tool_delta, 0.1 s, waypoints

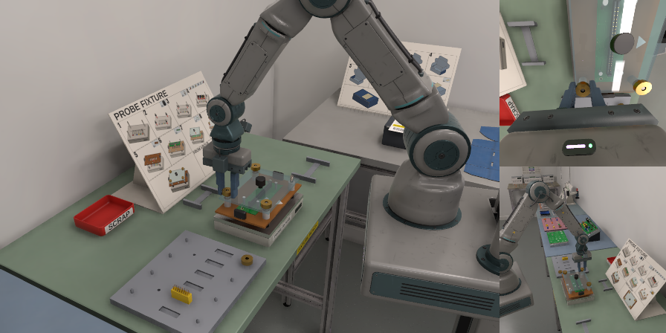R -55 618 990, 0 100 0, 90 0 -43, 25. Base. Camera 725, 0 48 88, 100 0 0

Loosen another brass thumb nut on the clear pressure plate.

R498502498500500386497 B501500500
